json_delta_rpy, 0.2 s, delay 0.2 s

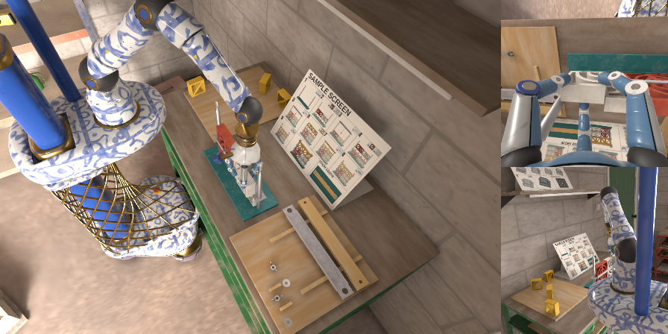R 333 -432 163, -13 -10 -99, 49 86 -15, 43, tips 0 -32 146, 28 15 147, -21 11 147. Base. Camera 83 -930 992, 28 51 -81, 88 -48 0

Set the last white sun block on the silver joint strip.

{"arm": {"position": {"x": 9.6, "y": 0.2, "z": -0.6}, "grip": 0.20}}
